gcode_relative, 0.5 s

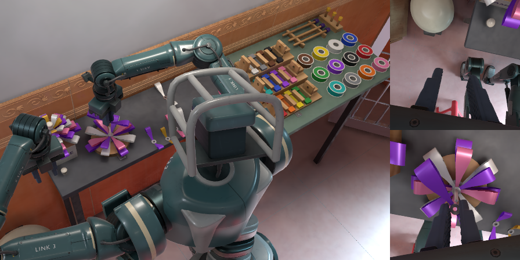R 449 52 898, 0 0 -100, 40 -92 0, 13. L 340 305 949, 1 0 -100, -6 -100 0, 35. Base. Camera -297 422 1943, 42 -44 -79, -61 -78 11

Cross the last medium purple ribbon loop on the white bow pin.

T1 G91 G1 X1.0 Y-1.2 Z-24.6 A0.0 B0.0 C0.0 S12.1
